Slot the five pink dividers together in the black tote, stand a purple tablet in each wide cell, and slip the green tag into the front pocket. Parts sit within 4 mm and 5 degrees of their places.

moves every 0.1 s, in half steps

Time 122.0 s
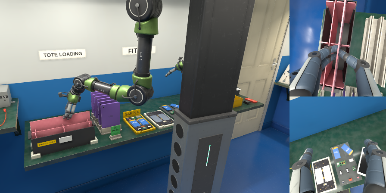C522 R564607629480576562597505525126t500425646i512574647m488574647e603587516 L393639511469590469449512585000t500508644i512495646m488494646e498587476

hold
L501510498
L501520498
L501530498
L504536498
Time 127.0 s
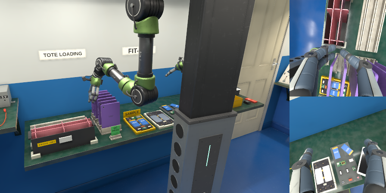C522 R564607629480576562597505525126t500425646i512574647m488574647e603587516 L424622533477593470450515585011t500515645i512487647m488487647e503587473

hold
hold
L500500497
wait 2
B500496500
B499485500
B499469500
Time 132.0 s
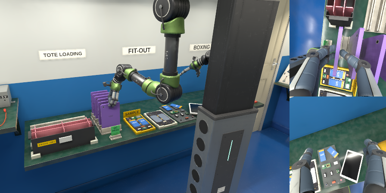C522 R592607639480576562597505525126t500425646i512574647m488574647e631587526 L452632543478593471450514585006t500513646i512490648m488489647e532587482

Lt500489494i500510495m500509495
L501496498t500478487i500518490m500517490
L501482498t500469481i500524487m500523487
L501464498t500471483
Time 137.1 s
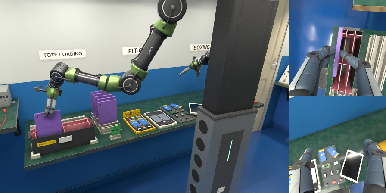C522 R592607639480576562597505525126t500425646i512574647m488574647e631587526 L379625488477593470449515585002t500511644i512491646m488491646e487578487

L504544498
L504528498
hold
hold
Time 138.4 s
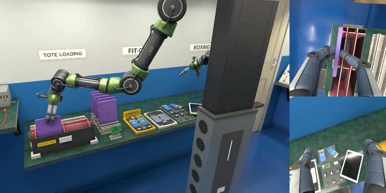C522 R592607639480576562597505525126t500425646i512574647m488574647e631587526 L379632488477593470449515585002t500511644i512491646m488491646e487578487

L503508500
hold
hold
L503498500
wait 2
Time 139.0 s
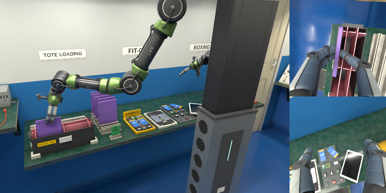C522 R592607639480576562597505525126t500425646i512574647m488574647e631587526 L379633488477593470450515585002t500511644i512491646m488491646e487578487

Lt500486494i500513494m500512495
Lt500500501i500501500m500501500
Lt500502500i500499500m500499500
Lt500502500i500497500m500497500
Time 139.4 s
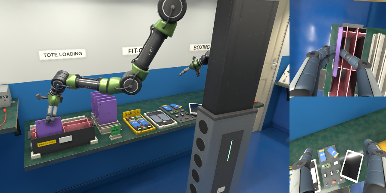C522 R592607639480576562597505525126t500425646i512574647m488574647e631587526 L379633488477593470450515585007t500513645i512489647m488490647e487578487

Lt500503499i500497499m500497499
hold
Li500498500m500498500
Lt500501500i500496500m500497500
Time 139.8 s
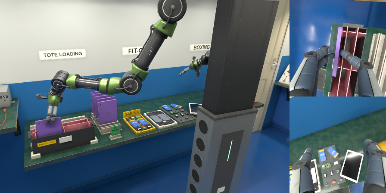C522 R592607639480576562597505525126t500425646i512574647m488574647e631587526 L379633488477593470450515585011t500515644i512487646m488487646e487578487

Lt500501501m500497501
Lt500501501
Lt500501501
Lm500499500
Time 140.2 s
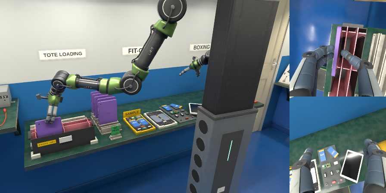C522 R592607639480576562597505525126t500425646i512574647m488574647e631587526 L379633488477593470450515585015t500517645i512484646m488485647e487578487

hold
hold
hold
hold
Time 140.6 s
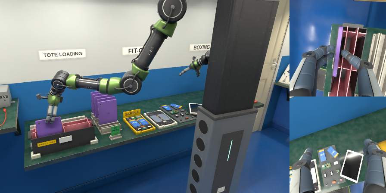C522 R592607639480576562597505525126t500425646i512574647m488574647e631587526 L379633488477593470450515585016t500517645i512484646m488484647e487578487

hold
L502494497t500504500i500497500m500496500
L502490497
L502486497m500497500
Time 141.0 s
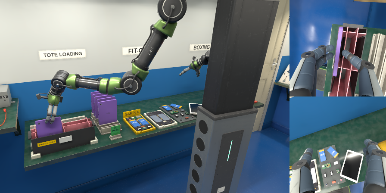C522 R592607639480576562597505525126t500425646i512574647m488574647e631587526 L379633488477593470450515585020t500519645i512482646m488482647e487578487

L504484498
L504482498
L504480498
L501476498
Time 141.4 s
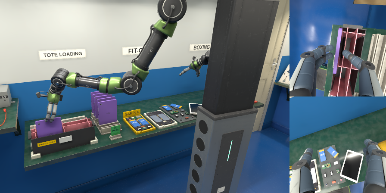C522 R592607639480576562597505525126t500425646i512574647m488574647e631587526 L379630488477593470450515585023t500521645i512481646m488481647e487578487

L501474498
L503470500
L506466502
L519460515
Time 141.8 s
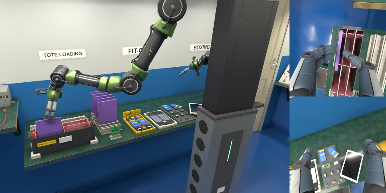C522 R592607639480576562597505525126t500425646i512574647m488574647e631587526 L379625488477593471449514585023t500521645i512481646m488481647e487578487

L538458533
L562468557
L583482576
L597494590
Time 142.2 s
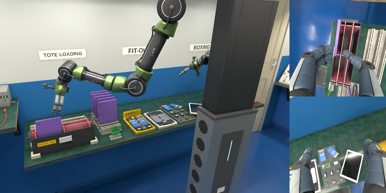C522 R592607639480576562597505525126t500425646i512574647m488574647e631587526 L388621497477593470450515585023t500521645i512481646m488481647e493581489

L603500595
L604502598
L604504598
L604504598
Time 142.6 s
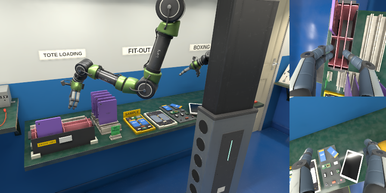C522 R592607639480576562597505525126t500425646i512574647m488574647e631587526 L404622512477593470449515585023t500521645i512481646m488481647e506585491

L605502596
L605502596
L605502596
L604504598
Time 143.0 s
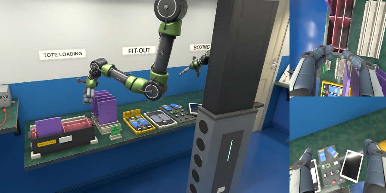C522 R592607639480576562597505525126t500425646i512574647m488574647e631587526 L420622527477593470449515585023t500521645i512481646m488481647e517587491

L602502596
L602502596
L601502595
L594504587
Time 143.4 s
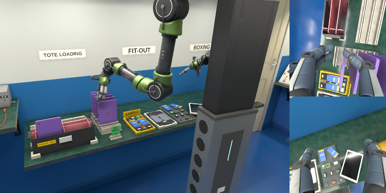C522 R592607639480576562597505525126t500425646i512574647m488574647e631587526 L434623541477593470449515585023t500521645i512481646m488481647e522587490

L581502578
L564502558
L544500540
L527500521
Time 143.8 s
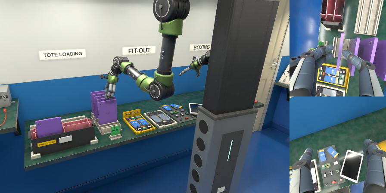C522 R592607639480576562597505525126t500425646i512574647m488574647e631587526 L445623552477593470449515585023t500521645i512481646m488481647e524587491

hold
hold
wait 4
L498500499
hold
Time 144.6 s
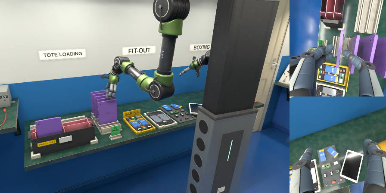C522 R592607639480576562597505525126t500425646i512574647m488574647e631587526 L447623553477593470449515585023t500521645i512481646m488481647e524587491

hold
L500500497
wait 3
L498510499t500497499i500502499m500502499
L496522499t500488495i500509497m500510497
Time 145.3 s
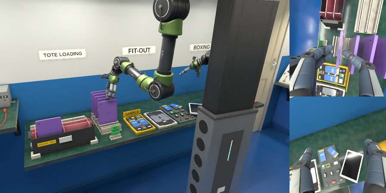C522 R592607639480576562597505525126t500425646i512574647m488574647e631587526 L446624553477593470449515585023t500521645i512481646m488481647e524587491

L494534498498498499500t500496499i500503500m500503499
L497538498t500487495i500510497m500511497
L500536497t500502502i500499501m500500501
L501532498t500492497i500507498m500507498
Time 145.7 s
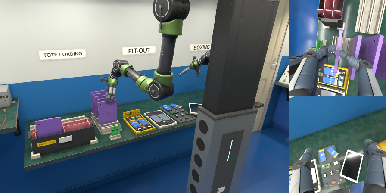C522 R592607639480576562597505525126t500425646i512574647m488574647e631587526 L445629553478593470449516585006t500511642i512488644m488488644e524587491

L502522497t500508504i500495502m500495502
Lt500508504i500495502m500494502
Lt500510504i500494502
Lt500504501i500497501m500497501
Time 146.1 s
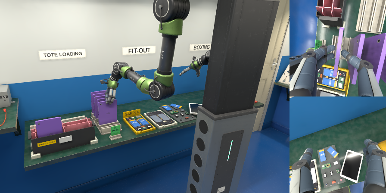C522 R592607639480576562597505525126t500425646i512574647m488574647e631587526 L446632553478593469449516584015t500517646i512485646m488484646e524587490

Lt500500499
Lt500498499m500501500
Lt500495500i500504500m500505500
L500498500t500495500i500505500m500506500
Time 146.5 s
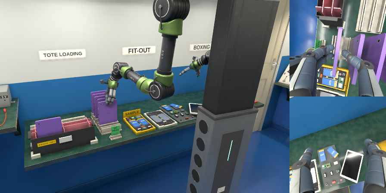C522 R592607639480576562597505525126t500425646i512574647m488574647e631587526 L446632553478593470449516585017t500518645i512483647m488484647e524587490

L500496503t500495500m500506500
Lt500495500i500505500m500506500
Lt500495500i500505500m500506500
Lt500497500i500505500m500501499
